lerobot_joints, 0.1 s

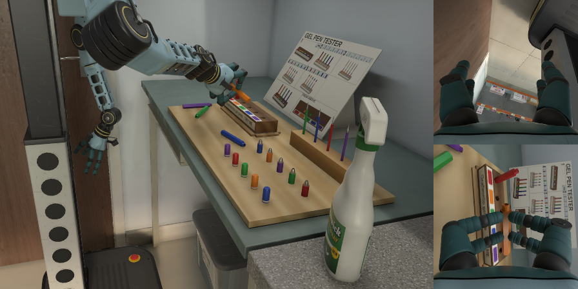R joints -8 59 -37 125 -2 -20 67, 432 -141 1036, 72 51 -47, 57 -6 82, 5, tips 19 -11 108, 19 11 108, -19 11 108, -19 -11 108. L joints -13 22 -51 45 -147 49 -46, -20 283 643, -51 8 -86, 27 -93 -25, 112, tips 19 66 131, 19 -66 131, -19 -66 131, -19 66 131. Torso joints 898. Base. Camera 15 -1149 1323, 32 86 -40, 94 -32 5
{"right_j1.pos": -8.3, "right_j2.pos": 59.4, "right_j3.pos": -36.9, "right_j4.pos": 124.8, "right_j5.pos": -2.4, "right_j6.pos": -20.2, "right_j7.pos": 67.4, "right_grip.pos": 5, "right_thumb_x.pos": 18.6, "right_thumb_y.pos": -10.5, "right_thumb_z.pos": 108.3, "right_index_x.pos": 18.6, "right_index_y.pos": 11.0, "right_index_z.pos": 108.2, "right_middle_x.pos": -18.6, "right_middle_y.pos": 10.9, "right_middle_z.pos": 108.4, "right_ring_x.pos": -18.6, "right_ring_y.pos": -10.6, "right_ring_z.pos": 108.1, "left_j1.pos": -12.6, "left_j2.pos": 21.6, "left_j3.pos": -50.6, "left_j4.pos": 44.6, "left_j5.pos": -147.1, "left_j6.pos": 48.7, "left_j7.pos": -45.7, "left_grip.pos": 100, "left_thumb_x.pos": 18.6, "left_thumb_y.pos": 66.1, "left_thumb_z.pos": 131.1, "left_index_x.pos": 18.6, "left_index_y.pos": -66.1, "left_index_z.pos": 131.0, "left_middle_x.pos": -18.6, "left_middle_y.pos": -66.1, "left_middle_z.pos": 131.0, "left_ring_x.pos": -18.6, "left_ring_y.pos": 66.1, "left_ring_z.pos": 131.0, "t1.pos": 898.3, "forward.pos": 0.0, "left.pos": 0.0, "turn_left.pos": 0.0}

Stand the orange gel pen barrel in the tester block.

{"right_j1.pos": -15.3, "right_j2.pos": 38.2, "right_j3.pos": -26.9, "right_j4.pos": 116.6, "right_j5.pos": -1.9, "right_j6.pos": -9.6, "right_j7.pos": 80.1, "right_grip.pos": 0, "right_thumb_x.pos": 18.6, "right_thumb_y.pos": -6.5, "right_thumb_z.pos": 105.3, "right_index_x.pos": 18.6, "right_index_y.pos": 4.0, "right_index_z.pos": 104.2, "right_middle_x.pos": -18.6, "right_middle_y.pos": 3.9, "right_middle_z.pos": 103.4, "right_ring_x.pos": -18.6, "right_ring_y.pos": -3.6, "right_ring_z.pos": 104.1, "left_j1.pos": -12.5, "left_j2.pos": 21.6, "left_j3.pos": -50.6, "left_j4.pos": 44.5, "left_j5.pos": -147.0, "left_j6.pos": 48.7, "left_j7.pos": -45.8, "left_grip.pos": 100, "left_thumb_x.pos": 18.6, "left_thumb_y.pos": 66.1, "left_thumb_z.pos": 131.0, "left_index_x.pos": 18.6, "left_index_y.pos": -66.1, "left_index_z.pos": 131.0, "left_middle_x.pos": -18.6, "left_middle_y.pos": -66.1, "left_middle_z.pos": 131.0, "left_ring_x.pos": -18.6, "left_ring_y.pos": 66.1, "left_ring_z.pos": 131.0, "t1.pos": 898.3, "forward.pos": 0.0, "left.pos": 0.1, "turn_left.pos": 0.0}
